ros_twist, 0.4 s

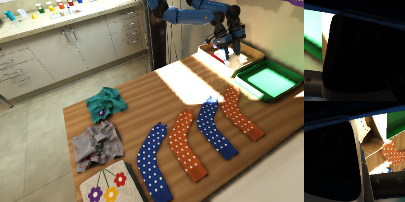R 506 157 72, 55 9 -83, 83 4 55, 2. L 498 250 71, 56 -2 -83, -83 -5 -56, 2. Base. Camera 1005 -514 601, -60 21 -77, 42 90 -8

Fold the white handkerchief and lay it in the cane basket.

right_twist: {linear: {x: -0.010, y: -0.001, z: -0.012}, angular: {x: 0.00, y: -0.01, z: 0.00}}
right_gripper: {position: 0.000}
left_twist: {linear: {x: -0.011, y: 0.000, z: -0.010}, angular: {x: 0.00, y: -0.02, z: 0.00}}
left_gripper: {position: 0.000}
cmd_vel: {linear: {x: 0.000, y: 0.000}, angular: {z: 0.000}}
